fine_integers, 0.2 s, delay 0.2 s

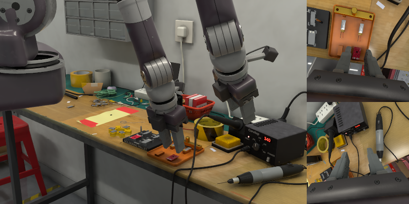R 518 -260 176, 50 26 -82, -1 -95 -31, 44. L 425 -107 49, 30 13 -95, 35 -94 -1, 33. Base. Camera -43 -890 451, 44 85 -30, 89 -46 0
51795,-25988,17615,-27410,1286,-7343,4399,42542,-10730,4908,-29830,-5312,-4944,3300,0,0,0

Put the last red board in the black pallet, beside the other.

51788,-25940,17624,-27413,1279,-7342,4399,42594,-10675,4616,-29879,-5320,-4982,3300,-14,-12,-1
